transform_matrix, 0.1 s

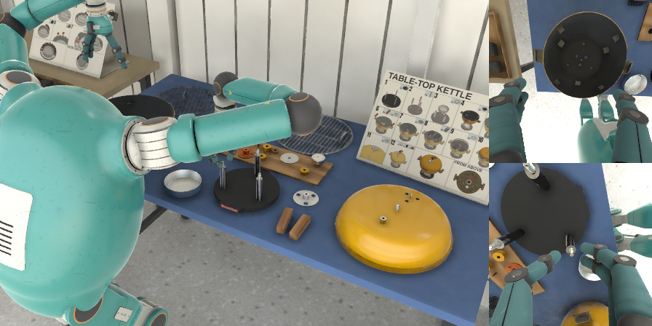R 373 -211 123, -4 5 -100, -95 32 5, 29, tips 0 -24 146, 12 23 146, -12 23 147. L 422 253 311, 0 0 -100, 0 -100 0, 126, tips 0 75 145, 12 -74 147, -12 -74 147. Base. Camera -687 -912 987, 71 42 -57, 51 -86 -1
right matrix: -0.323 -0.946 -0.041 0.373 -0.946 0.321 0.046 -0.211 -0.031 0.053 -0.998 0.123; gripper: 0.029; thumb: 0.000 -0.024 0.146; index: 0.012 0.023 0.146; middle: -0.012 0.023 0.147
left matrix: 1.000 0.000 0.002 0.422 0.000 -1.000 -0.002 0.253 0.002 0.002 -1.000 0.311; gripper: 0.126; thumb: 0.000 0.075 0.145; index: 0.012 -0.074 0.147; middle: -0.012 -0.074 0.147
base: 0.000 0.000 0.000

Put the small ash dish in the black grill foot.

right matrix: -0.298 -0.954 -0.039 0.371 -0.954 0.296 0.040 -0.205 -0.027 0.049 -0.998 0.122; gripper: 0.032; thumb: 0.000 -0.026 0.146; index: 0.012 0.025 0.146; middle: -0.012 0.025 0.147
